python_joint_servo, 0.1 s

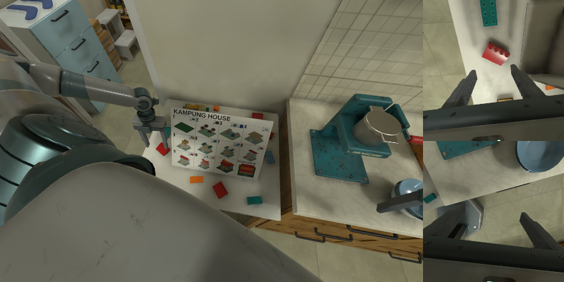R joints 122 64 -136 130 89 -69 61, 443 -359 311, 0 0 -100, 0 -100 0, 128. L joints 27 83 -69 113 75 -61 60, 313 497 78, -16 -9 -98, 49 -87 0, 80. Torso joints 830. Base. Head 34 58. Camera 110 39 800, 43 30 -85, 56 -83 0
right.servo_j([2.128, 1.124, -2.378, 2.273, 1.558, -1.197, 1.060])
right.gripper.move(0.128)
left.servo_j([0.477, 1.442, -1.207, 1.973, 1.313, -1.056, 1.055])
left.gripper.move(0.080)
torso.move(0.830)
base.move(0.000, 0.000, 0.000)
head.move(0.595, 1.015)

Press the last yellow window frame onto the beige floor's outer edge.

left.servo_j([0.413, 1.481, -1.241, 2.142, 1.242, -1.033, 1.201])
